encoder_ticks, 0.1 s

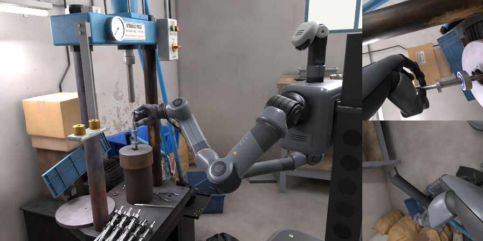R joints 5 3 -54 88 -50 -107 -109, 455 -124 585, 79 -61 1, -27 -36 -89, 18, tips 17 30 124, 25 65 125, 6 64 125, -14 64 121. L joints 15 48 -9 115 -9 -62 -9, 635 421 870, 47 80 -37, -88 42 -21, 0, tips 17 -35 108, 25 -55 109, 6 -46 63, -14 -43 57. Torso joints 406. Base. Camera -315 1150 1168, 66 -71 -24, -74 -67 -4
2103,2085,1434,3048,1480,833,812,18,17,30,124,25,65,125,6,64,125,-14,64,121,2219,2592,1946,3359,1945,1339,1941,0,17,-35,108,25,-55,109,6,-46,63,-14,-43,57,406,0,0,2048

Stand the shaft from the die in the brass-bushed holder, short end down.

2103,2082,1435,3051,1479,827,805,3,17,30,124,24,51,121,6,64,124,-14,64,121,2220,2603,1961,3376,1963,1320,1931,0,18,-44,104,24,-46,103,6,-46,63,-14,-43,57,407,0,0,2048
